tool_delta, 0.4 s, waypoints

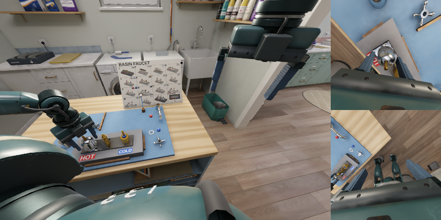R 180 136 232, 0 100 0, 94 0 -33, 110. L -331 405 264, 0 100 1, 56 0 83, 59. Base. Camera 493, 0 66 76, 100 0 0

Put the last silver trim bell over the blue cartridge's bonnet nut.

R500500500 L523491460500500500504 B500500500
